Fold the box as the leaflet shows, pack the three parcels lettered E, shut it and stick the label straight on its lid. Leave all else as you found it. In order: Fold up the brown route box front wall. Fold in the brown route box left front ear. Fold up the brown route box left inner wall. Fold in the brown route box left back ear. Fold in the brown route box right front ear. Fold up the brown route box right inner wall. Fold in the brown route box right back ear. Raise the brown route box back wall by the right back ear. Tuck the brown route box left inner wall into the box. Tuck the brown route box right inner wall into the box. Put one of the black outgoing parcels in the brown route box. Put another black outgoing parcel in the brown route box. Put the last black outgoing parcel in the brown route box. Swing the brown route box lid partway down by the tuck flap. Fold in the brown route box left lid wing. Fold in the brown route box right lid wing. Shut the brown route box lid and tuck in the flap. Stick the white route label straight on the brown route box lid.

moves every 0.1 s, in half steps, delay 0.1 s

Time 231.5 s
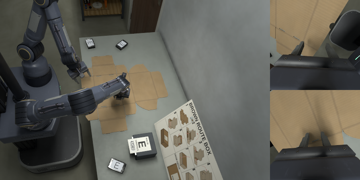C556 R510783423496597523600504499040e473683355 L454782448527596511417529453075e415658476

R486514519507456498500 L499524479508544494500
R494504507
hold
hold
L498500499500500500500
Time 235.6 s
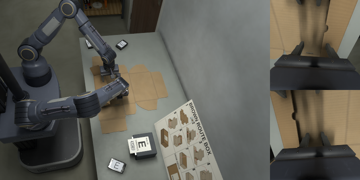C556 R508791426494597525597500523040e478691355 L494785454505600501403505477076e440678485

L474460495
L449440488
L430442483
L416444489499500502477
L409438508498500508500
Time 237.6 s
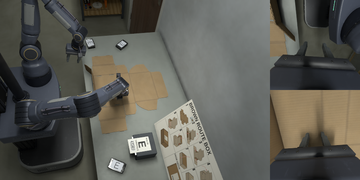C556 R508791426494597525597500523040e478690355 L434769471476597494406475478052e395658494

L515568506513502454500
L530554510509500461500
L548542515506500469500
L561528521503500480500
L566516522501500488500
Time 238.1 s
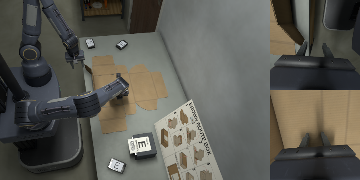C556 R508791426494597525597500523040e478691355 L442784474510600502403510478052e399659493

L566506518502500494500
L564500509
L564496493
L560494477
L550496462
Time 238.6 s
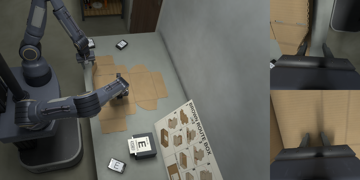C556 R508791426494597525597500523040e478690355 L460785475513599503403513477052e410663495

L538496450
L523498440
L510500434501500498467
L506500433e530504473
L505500435500502500460
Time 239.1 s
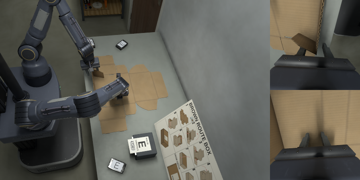C556 R508791426494597525597500523040e478690355 L467784461514599503404514477052e420665489

L505500460500502500460
L500500485500500500464
hold
hold
hold
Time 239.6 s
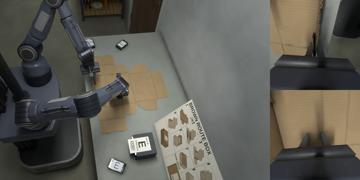C556 R508791426493597525597501523040e478690355 L468784454514599503404514478013e424665486

hold
L494502500500502500497
hold
hold
L494502500499500502511
hold
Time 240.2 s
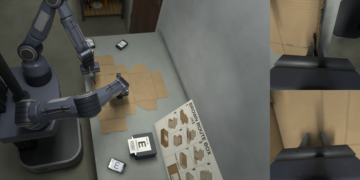C556 R508791426493597525597501523040e478690355 L468784454514599503404515478009e423665486

hold
hold
hold
hold
L501492502499500502500
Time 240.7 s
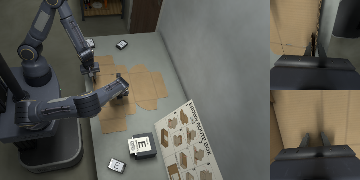C556 R508791426494597525597500523040e478690355 L467784454513599503404514478020e424665486

L511452505498500514500
L520412510493496525500
L515404529490478520500
L510422555493458511530
L508456579496438505500
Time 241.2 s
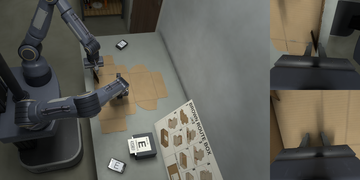C556 R508791426493597525597501523040e478690355 L470771457501600500404501471020e418664491

L510488594497426503500
L511510598495420503500
L511518598496420501500
L513528591498422501500
L516540587497420503500
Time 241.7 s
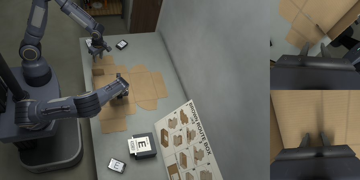C556 R508791426494597525597500523040e478690355 L473767480499600495441496420047e411663496

L520550580497422503500
L520560578498422501500
L517572567498430501500
L515580560498440501500
L509554534498464499500
